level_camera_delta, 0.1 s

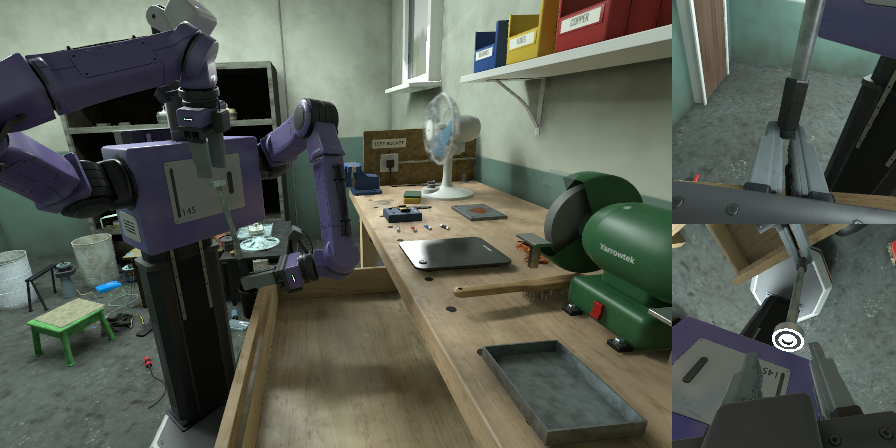R -257 91 709, -7 97 24, -22 22 -95, 46. L -209 346 700, -98 19 -4, -4 4 100, 10. Camera 501, -1 30 95, 100 4 0

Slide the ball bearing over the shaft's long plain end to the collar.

R500500500509518510500 L500499500500500500490
